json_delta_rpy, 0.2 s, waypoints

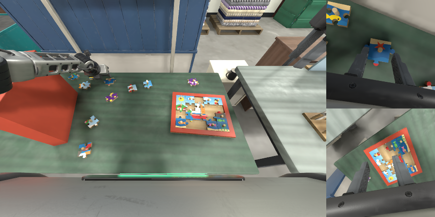R 409 -398 345, 0 0 -100, -94 35 0, 44. L 658 367 70, 56 8 -82, 14 -99 0, 44. Base. Head 0 57. Camera 111 0 533, 55 0 -84, 0 -100 0

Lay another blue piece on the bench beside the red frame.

{"right": {"position": {"x": -0.1, "y": 0.5, "z": -0.5}, "rotation": {"roll": -0.5, "pitch": 0.1, "yaw": -0.3}}, "left": {"position": {"x": 2.8, "y": -0.3, "z": -8.3}, "rotation": {"roll": 0.1, "pitch": -0.4, "yaw": 0.3}}, "base": {"forward": 0.3, "left": 0.0, "turn_left": 0.0}}
